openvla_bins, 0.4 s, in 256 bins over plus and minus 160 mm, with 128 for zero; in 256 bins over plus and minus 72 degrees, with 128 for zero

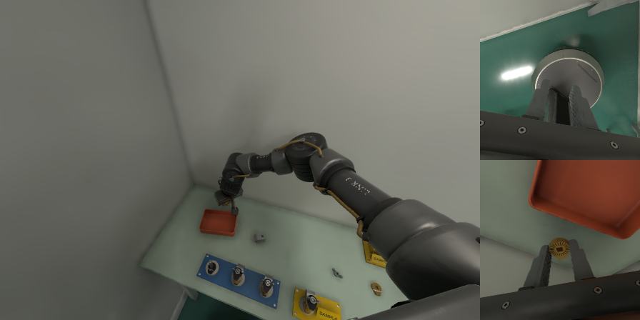R -61 189 824, -15 52 84, -87 34 -36, 27. L -283 542 489, 0 74 67, 74 -45 50, 30. Base. Camera 748, 0 -74 -67

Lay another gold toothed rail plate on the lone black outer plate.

114 163 56 127 64 70 0 128 128 128 128 128 128 69 128 128 128
